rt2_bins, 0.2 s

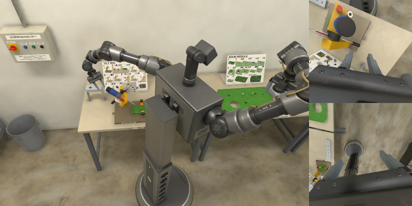R 409 -285 652, 0 0 -100, 0 -100 0, 110. L -236 677 274, 24 -29 -92, -94 17 -30, 42. Base. Camera -532 -573 1341, 39 59 -71, 85 -52 3

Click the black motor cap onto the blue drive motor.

0 128 128 128 128 128 128 0 133 129 112 123 136 174 158 128 128 128
